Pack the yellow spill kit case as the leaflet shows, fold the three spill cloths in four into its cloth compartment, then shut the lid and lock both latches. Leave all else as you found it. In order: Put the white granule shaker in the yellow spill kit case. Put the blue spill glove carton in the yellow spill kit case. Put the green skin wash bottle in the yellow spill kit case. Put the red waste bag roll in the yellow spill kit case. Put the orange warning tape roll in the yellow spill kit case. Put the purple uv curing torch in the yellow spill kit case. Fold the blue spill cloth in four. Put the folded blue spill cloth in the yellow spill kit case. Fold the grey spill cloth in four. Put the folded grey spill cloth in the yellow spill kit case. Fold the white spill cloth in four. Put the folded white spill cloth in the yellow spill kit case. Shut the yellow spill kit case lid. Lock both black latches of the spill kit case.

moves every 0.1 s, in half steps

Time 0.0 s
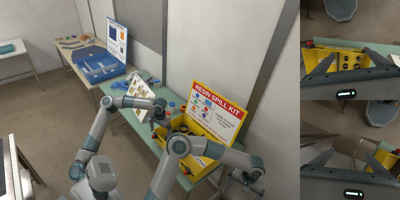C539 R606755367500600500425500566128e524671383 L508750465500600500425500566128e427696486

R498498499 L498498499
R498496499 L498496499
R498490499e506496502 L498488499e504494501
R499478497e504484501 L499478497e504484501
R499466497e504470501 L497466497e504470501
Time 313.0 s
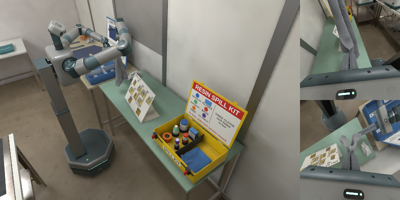C539 R422690675488599512513490599003e446645587 L400729695542562433415500447002e299671779

R472514476501538503500 L452476530523498514500e479428493
R472516476501538503500 L452474530523498514500
R470518477501540504500e500498475 L452470528524498515500
R469520474500538506500e500496475 L452466528526498517500
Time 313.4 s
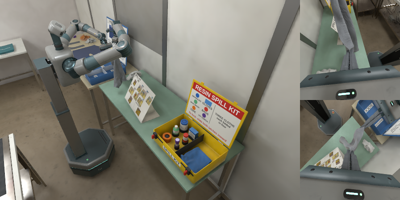C539 R417693672490598515535489593003e446644582 L392725700537573443416500446002e294659778

R468520476499538510500e500498475 L449462525528500518500
R468522476499538510500 L450458523528500518500
R468524476498538512500 L450456521528498518500
R467524478499538510500 L452454522526498517500
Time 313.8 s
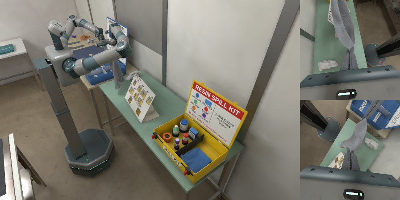C539 R412697668488598517555493583003e446644577 L384718704530584455417500445002e291647775

R467524478501538511500 L452452522526498517500
R467524478501538511500 L452452522526498517500
R469522479501538511500 L453452520526498517500
R469522481499536510500 L454454518526498517500
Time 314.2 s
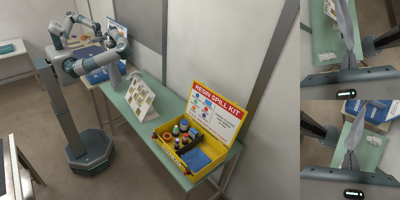C539 R407702665486597520572496569003e446645573 L377710708522592468417500444002e289637771

R474518483499532508500 L461460516522498516500
R477516486499526508500 L466466514519498513500
R483510488500518506500 L475476510512500508500
R487508494499512504500 L483484507509500505500e502478488
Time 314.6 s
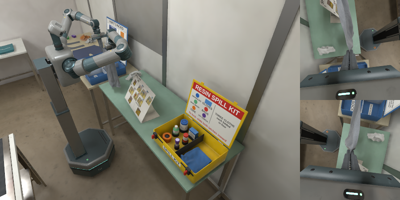C539 R404704663485596521581500558003e447645571 L372705710516596478418500443002e288630767

L490492503
hold
hold
hold
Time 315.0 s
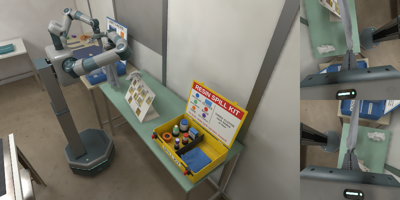C539 R404705663485597521582500557003e447645571 L371705711515597479418500443002e288628766

hold
hold
hold
R496498499
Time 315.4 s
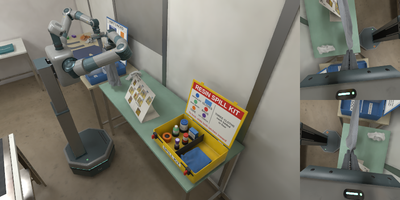C539 R404705663485597521582500557003e447645571 L371705711515597479418500443002e288628766

hold
hold
hold
hold
